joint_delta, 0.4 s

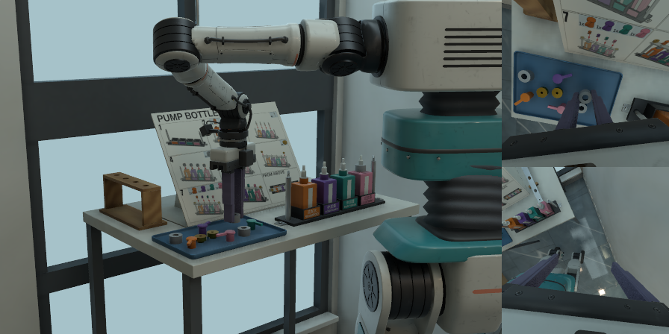R joints 150 47 -111 115 -45 97 -117, 315 -198 421, 0 0 -100, 0 -100 0, 128. L joints 54 95 -85 123 -106 63 85, 280 426 43, 0 0 -100, 79 -61 0, 29. Torso joints 393. Base. Camera -1168 563 465, 97 -12 -21, -12 -99 0

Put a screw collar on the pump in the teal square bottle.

R499500499500499499499500 L650505562564614685559471
